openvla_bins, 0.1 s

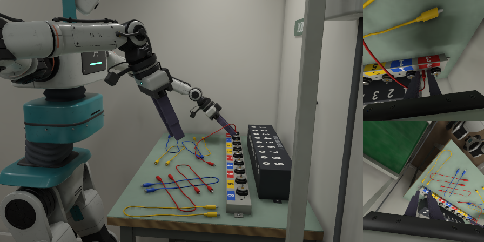R -14 29 853, 39 85 36, -37 -21 90, 26. L 247 56 1636, 70 71 7, 12 -22 97, 22. Base. Camera 1251, 1 -97 -22

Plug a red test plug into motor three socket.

128 128 128 128 128 128 52 124 124 126 127 127 128 45 128 128 128
